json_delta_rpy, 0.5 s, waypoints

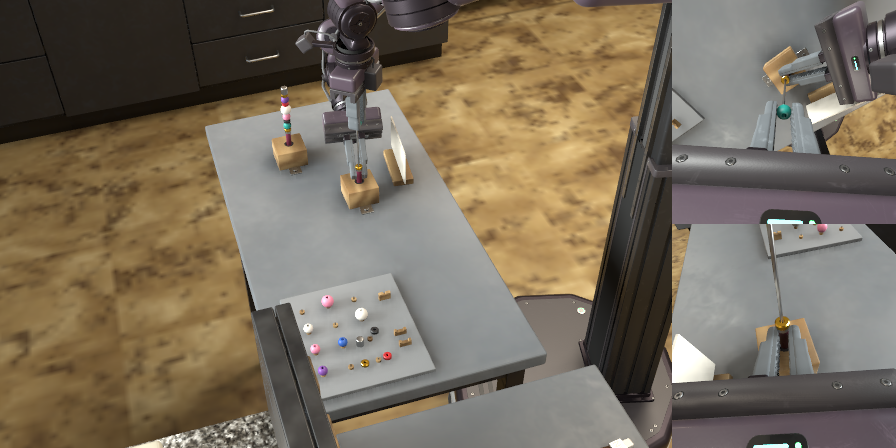R 457 -31 58, -9 86 -50, 99 10 0, 9. L 455 -20 186, 0 0 -100, -40 -91 0, 14. Base. Camera 450 1227 1067, 3 -74 -67, -100 0 -5

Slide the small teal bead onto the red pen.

{"right": {"position": {"x": -0.2, "y": -0.7, "z": -0.1}, "rotation": {"roll": -0.2, "pitch": 0.0, "yaw": 0.0}, "grip": 0.00}, "left": {"position": {"x": -0.4, "y": -0.5, "z": -10.2}, "rotation": {"roll": -0.1, "pitch": -0.1, "yaw": 0.0}, "grip": 0.00}, "base": {"forward": -0.1, "left": 0.0, "turn_left": 0.0}}
